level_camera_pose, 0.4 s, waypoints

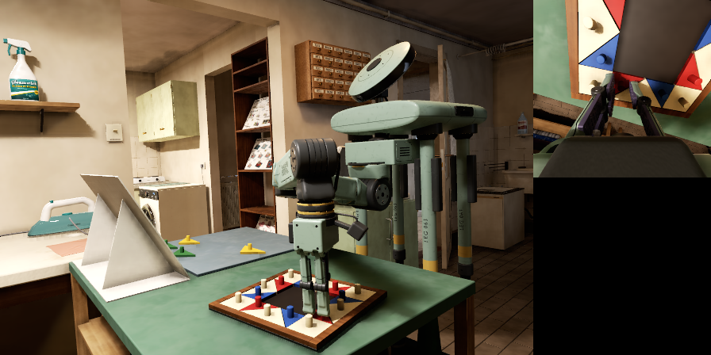R 80 254 605, 1 100 0, 49 0 87, 24. Base. Camera 294, 0 6 100, 100 5 0
R520564401501600500549500587024 B500500500

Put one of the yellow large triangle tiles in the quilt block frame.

R518557407500600500549500587024
